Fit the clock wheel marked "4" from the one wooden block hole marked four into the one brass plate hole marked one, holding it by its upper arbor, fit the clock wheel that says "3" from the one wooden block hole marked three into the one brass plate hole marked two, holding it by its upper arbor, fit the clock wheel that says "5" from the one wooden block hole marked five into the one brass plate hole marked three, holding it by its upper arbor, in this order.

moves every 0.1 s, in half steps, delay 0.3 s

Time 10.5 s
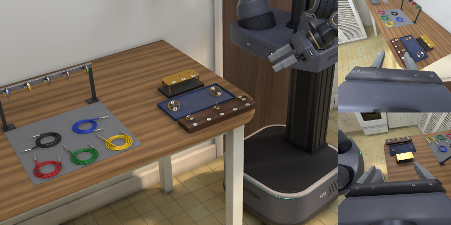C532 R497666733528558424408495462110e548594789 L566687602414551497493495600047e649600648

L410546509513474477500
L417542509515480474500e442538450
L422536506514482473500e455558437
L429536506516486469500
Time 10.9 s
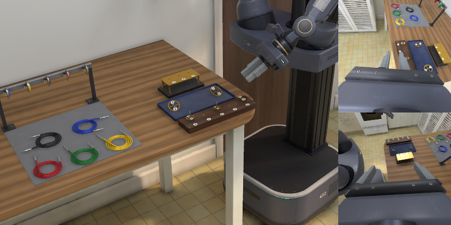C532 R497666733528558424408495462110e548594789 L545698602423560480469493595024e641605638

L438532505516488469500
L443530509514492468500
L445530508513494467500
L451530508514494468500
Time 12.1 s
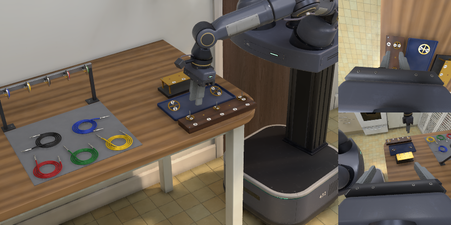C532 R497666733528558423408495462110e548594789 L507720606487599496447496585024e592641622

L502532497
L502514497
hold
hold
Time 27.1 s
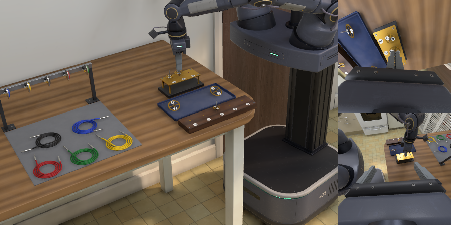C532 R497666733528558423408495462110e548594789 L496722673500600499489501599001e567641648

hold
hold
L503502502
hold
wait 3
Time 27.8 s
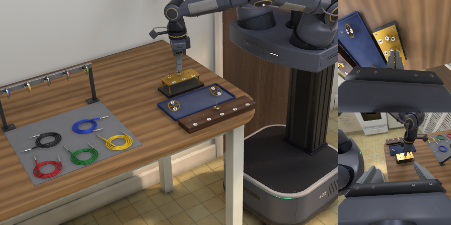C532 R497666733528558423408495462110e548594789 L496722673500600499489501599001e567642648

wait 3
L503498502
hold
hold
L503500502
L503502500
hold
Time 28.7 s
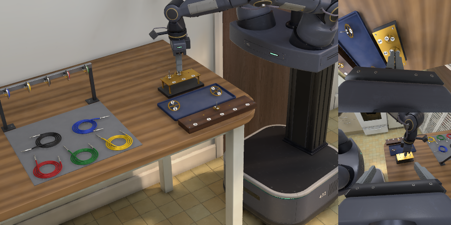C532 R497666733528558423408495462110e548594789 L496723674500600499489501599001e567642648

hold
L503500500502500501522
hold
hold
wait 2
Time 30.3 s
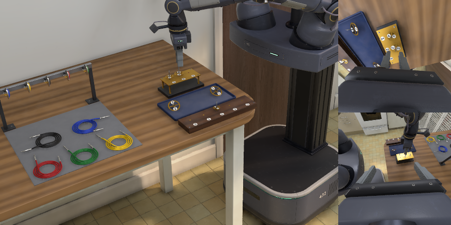C532 R497666733528558423408495462110e548594789 L498715671500600500486500599023e570637646

L558504409500476500500
L558504406500476500500
L557506407501476498500
L557512407501474498500
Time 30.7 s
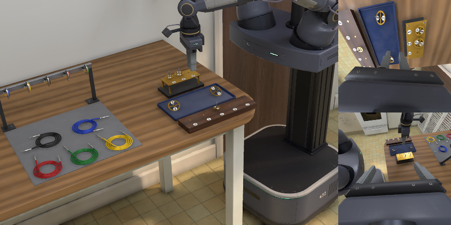C532 R497666733528558423408495462110e548594789 L509712652500600500469500595023e583632635

L553524412498476499500
L543548432498486499500
L527568455
L513568480
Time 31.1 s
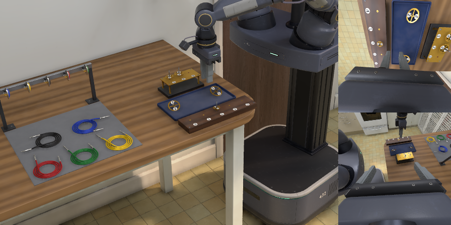C532 R497666733528558423408495462110e548594789 L521714631500600501452499588023e595630627

L504550495499500502500
L504528501
hold
hold
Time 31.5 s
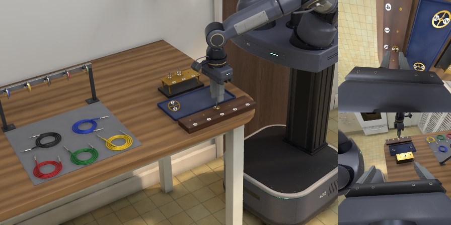C532 R497666733528558424408495462110e548594789 L527727620501600500446500584023e598635622

L500498500
L500498500500500500476
hold
hold
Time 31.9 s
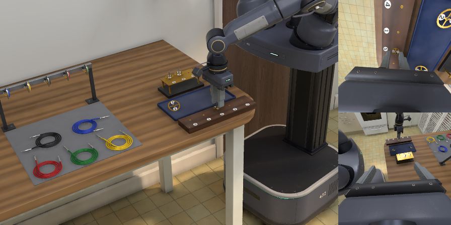C532 R497666733528558423408495462110e548594789 L528731620500600500446500584023e598637621

hold
hold
hold
hold
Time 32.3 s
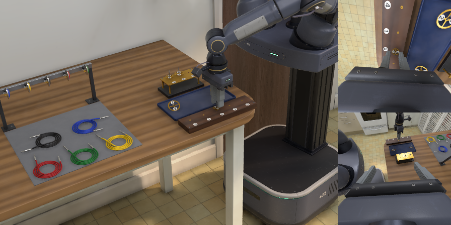C532 R497666733528558423408495462110e548594789 L527731620500600500446500584023e598637621

hold
L503496500
L500488503
L500472503
L501454506500502500500
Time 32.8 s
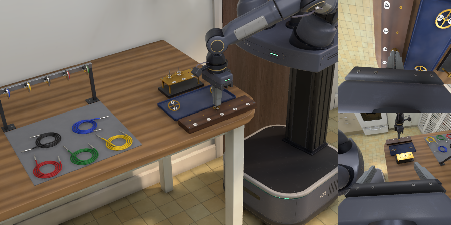C532 R497666733528558423408495462110e548594789 L527731621500600500446500584001e598637621

L494438521500508500500
L486430545500516500500
L475446572500524500500
L469468592500526500500
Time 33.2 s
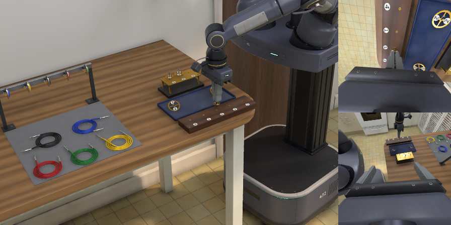C532 R497666733528558424408495462110e548594789 L527725621500600500447500585001e599634622

L464482601500526500500
L462486605500528500500
L464488606502528501500
L465490604502528501500
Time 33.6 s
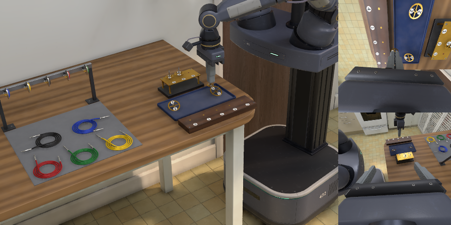C532 R497666733528558423408495462110e548594789 L522714635500600499460500592001e595629628

L465492604500528500500
L464496601500524500500
L470514588500514500500
L477532568
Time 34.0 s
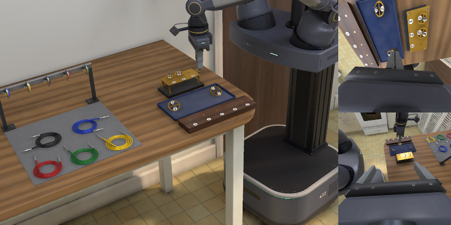C532 R497666733528558424408495462110e548594789 L513712658500600500481500598001e585629635

L488540539502500501500
L497538513
L503522500
hold
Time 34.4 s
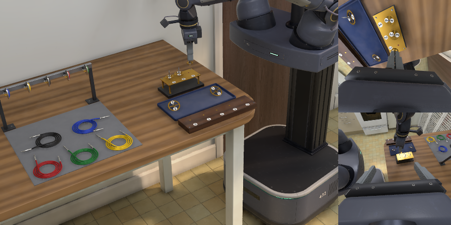C532 R497666733528558423408495462110e548594789 L506715677501600499492501600001e574633645

hold
L501506498
L501512498
L501510498
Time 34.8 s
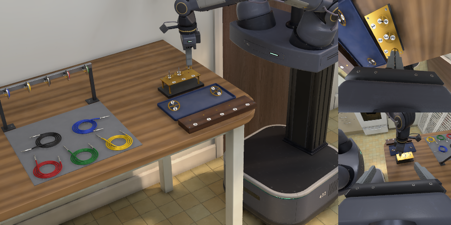C532 R497666733528558423408495462110e548594789 L506720679500600500492500600001e572635645

L503506500
L503504500
L503502500
L503500500
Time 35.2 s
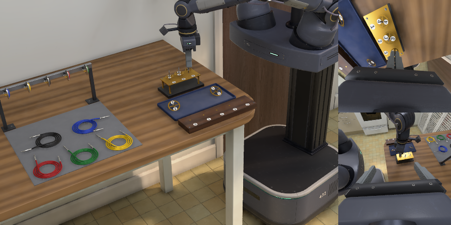C532 R497666733528558423408495462110e548594789 L505722679500600500492500600001e571637645

hold
hold
L503500500
L503502500
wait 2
L503500500500500500522
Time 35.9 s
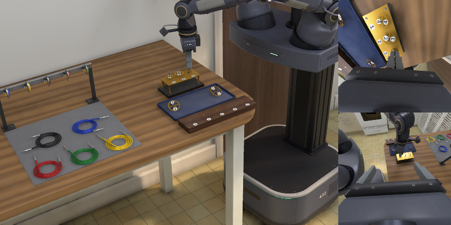C532 R497666733528558423408495462110e548594789 L505723679500600500492500600001e571637645

hold
hold
hold
hold
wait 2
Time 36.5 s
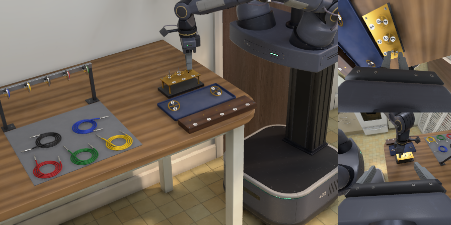C532 R497666733528558423408495462110e548594789 L505723679500600500492500600023e571637645

hold
L503474500
L504448501
L514424501
L529412502
L550412504
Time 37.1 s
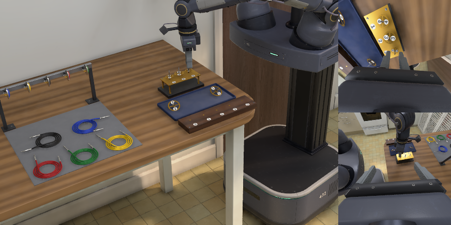C532 R497666733528558423408495462110e548594789 L505720679500600500492500600023e571636645

L563430503
L558448504
L543464503
L524482501
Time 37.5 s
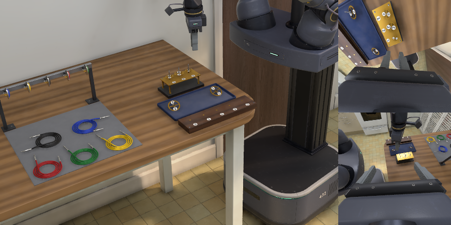C532 R497666733529558423408495462110e548594789 L513702679500600500492500600023e579626644

hold
hold
hold
hold
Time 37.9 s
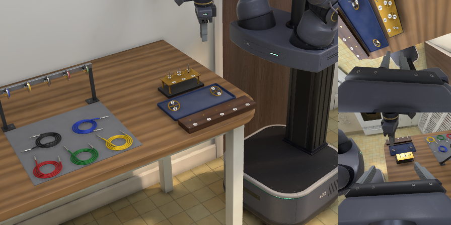C532 R497666733528558423408495462110e548594789 L520696680500600500492500600023e587619643

hold
hold
hold
hold
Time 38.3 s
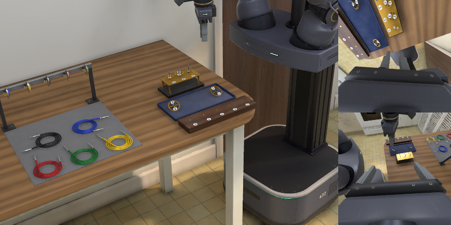C532 R497666733528558423408495462110e548594789 L520696680500600500492500600023e587619643

hold
hold
hold
hold
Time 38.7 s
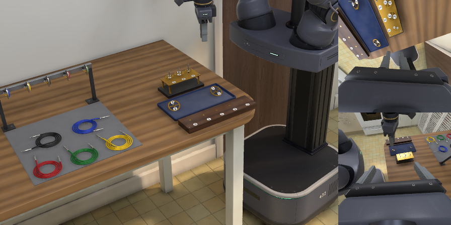C532 R497666733528558423408495462110e548594789 L520696680500600500492500600023e587619643

done
